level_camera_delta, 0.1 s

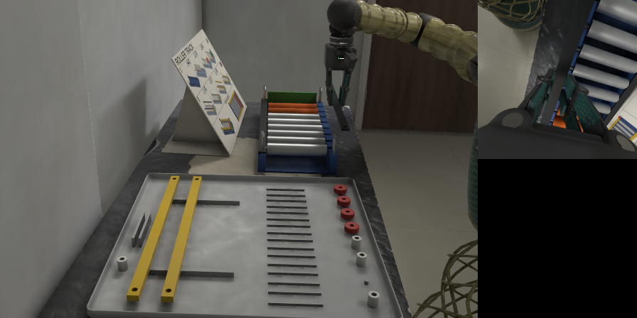R 278 440 1404, 0 100 0, -100 0 6, 20. Base. Camera 1335, 0 41 91, 100 -1 0

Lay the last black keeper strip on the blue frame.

R489503501500500500480 B500500500
